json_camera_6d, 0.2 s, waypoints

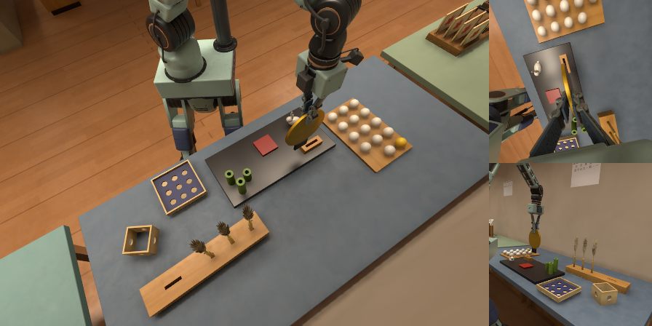R 176 -129 653, 7 47 88, 53 73 -43, 7. Base. Camera 772, -8 -47 -88
{"arm": {"position": [0.176, -0.129, 0.653], "rotation": [0.846, -0.493, 0.201, 0.528, 0.732, -0.431], "gripper": 0.007}, "base": [0.000, 0.000, 0.000]}

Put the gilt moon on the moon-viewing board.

{"arm": {"position": [0.208, -0.151, 0.672], "rotation": [0.829, -0.521, 0.203, 0.554, 0.714, -0.428], "gripper": 0.000}, "base": [0.000, 0.000, 0.000]}
